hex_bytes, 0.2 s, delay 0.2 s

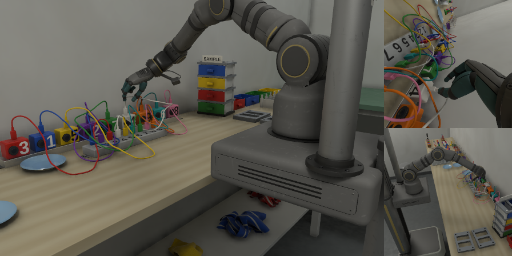R -208 202 1110, -42 86 29, -76 -16 -63, 10, tips 13 23 104, 13 55 105, 5 36 61. Base. Camera 326, 0 26 96, 100 0 0

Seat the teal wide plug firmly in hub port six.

96786A76A83080A735E32800800800800800800800800800800800800
